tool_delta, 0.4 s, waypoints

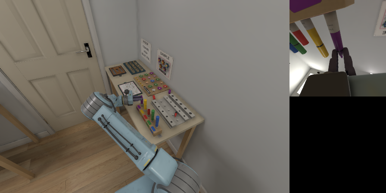R -28 570 620, 99 -3 12, -12 -1 99, 12. Camera 663, 0 66 75, 100 0 0

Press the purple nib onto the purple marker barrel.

R510500499500500500491
